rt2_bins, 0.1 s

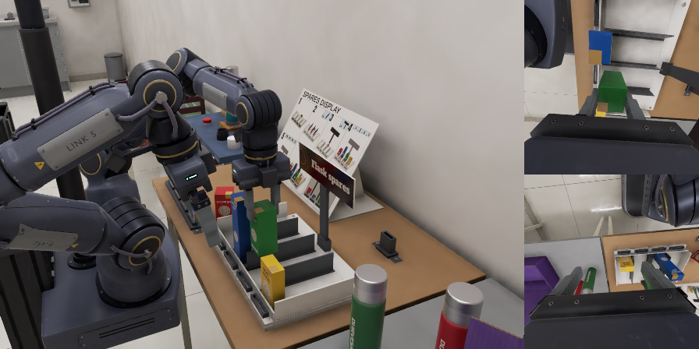R 164 -381 293, 20 0 -98, 0 100 0, 110. L 334 -229 185, 1 0 -100, 100 0 1, 45. Base. Camera 13 -1000 667, 35 83 -43, 92 -40 -3

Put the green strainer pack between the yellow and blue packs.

0 128 128 128 128 128 128 0 126 126 115 128 128 128 156 128 128 128
